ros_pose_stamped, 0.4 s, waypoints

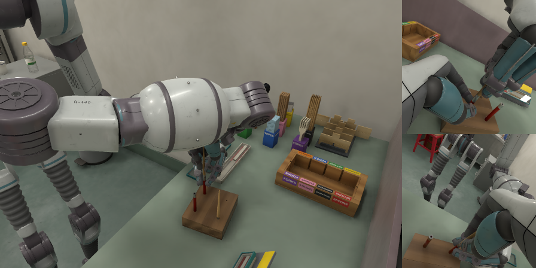R 555 302 151, 0 0 -100, -99 -12 0, 0, tips 21 44 153, 24 70 155, 9 54 93. L 552 310 86, 44 -75 -50, -86 -50 0, 0, tips 22 -46 153, 25 -70 154, 9 -56 79. Camera 976 -158 706, -56 59 -58, 73 68 0
right_pose: {position: {x: 0.5545, y: 0.3023, z: 0.1515}, orientation: {x: 0.749, y: -0.662, z: 0.000, w: 0.001}}
right_gripper: {position: 0.0000}
right_thumb: {thumb_x: 0.0215, thumb_y: 0.0440, thumb_z: 0.1534}
right_index: {index_x: 0.0243, index_y: 0.0700, index_z: 0.1554}
right_middle: {middle_x: 0.0087, middle_y: 0.0542, middle_z: 0.0926}
left_pose: {position: {x: 0.5521, y: 0.3099, z: 0.0862}, orientation: {x: 0.752, y: -0.431, z: 0.432, w: 0.249}}
left_gripper: {position: 0.0000}
left_thumb: {thumb_x: 0.0218, thumb_y: -0.0464, thumb_z: 0.1532}
left_index: {index_x: 0.0250, index_y: -0.0700, index_z: 0.1543}
left_middle: {middle_x: 0.0087, middle_y: -0.0560, middle_z: 0.0787}

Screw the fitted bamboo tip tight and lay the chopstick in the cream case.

right_pose: {position: {x: 0.5558, y: 0.3034, z: 0.1515}, orientation: {x: 0.721, y: -0.693, z: 0.001, w: 0.002}}
right_thumb: {thumb_x: 0.0224, thumb_y: 0.0549, thumb_z: 0.1494}
right_index: {index_x: 0.0256, index_y: 0.0591, index_z: 0.1516}
right_middle: {middle_x: 0.0087, middle_y: 0.0532, middle_z: 0.0886}
left_pose: {position: {x: 0.5523, y: 0.3102, z: 0.0861}, orientation: {x: 0.752, y: -0.431, z: 0.433, w: 0.249}}
left_thumb: {thumb_x: 0.0235, thumb_y: -0.0583, thumb_z: 0.1493}
left_index: {index_x: 0.0266, index_y: -0.0590, index_z: 0.1504}
left_middle: {middle_x: 0.0087, middle_y: -0.0561, middle_z: 0.0787}
